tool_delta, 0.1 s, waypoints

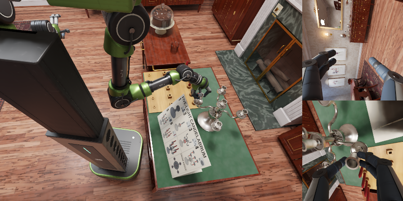R 323 772 524, 33 94 -3, -94 33 6, 22, tips 0 -19 145, 12 19 146, -12 20 146. L -560 585 925, -12 18 98, 2 98 -18, 80, tips 0 49 146, 12 -48 147, -12 -48 147. Base. Camera 1817, 2 85 53, 100 -2 0

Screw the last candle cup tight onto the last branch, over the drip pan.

R503504504495500501485t500512496i500488496m500489496 L500500500499500501501t500500500i500500500m500500500 B500500500
